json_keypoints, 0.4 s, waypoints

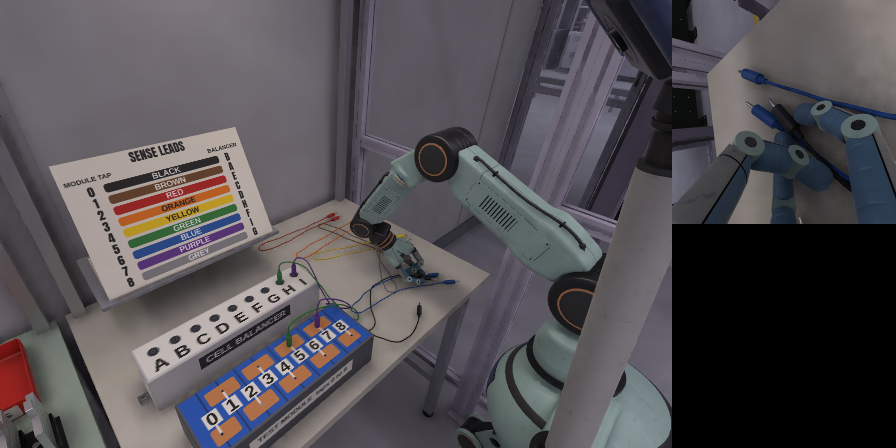R 377 -126 19, -62 -44 -65, 54 36 -76, 27, tips 0 28 102, 16 9 146, -16 8 146. Base. Camera -48 664 742, 60 -59 -54, -68 -73 3
{"arm": {"points": [451.5, -73.0, 96.9, 364.2, -134.4, 37.1, 389.5, -117.2, 1.2], "thumb": [0.0, 28.3, 102.4], "index": [16.3, 8.9, 146.3], "middle": [-15.8, 8.4, 146.1]}, "base": [0.0, 0.0, 0.000]}

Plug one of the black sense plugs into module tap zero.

{"arm": {"points": [448.9, -75.0, 93.7, 361.3, -136.9, 34.6, 387.5, -119.1, -2.6], "index": [17.2, 10.8, 147.2], "middle": [-16.1, 9.1, 146.4]}}
